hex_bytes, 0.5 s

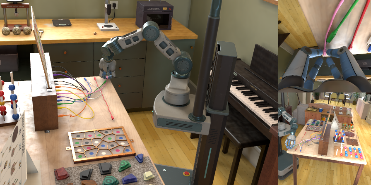R -149 897 1987, -6 87 48, -78 -34 52, 23, tips 0 -21 157, 21 0 158, 0 21 157, -21 0 157. Base. Camera 925, 3 45 89, 100 -7 0

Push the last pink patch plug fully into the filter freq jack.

8077FF818800800800EBB80084A7F97BF8007FF8007BF800848800803800800800
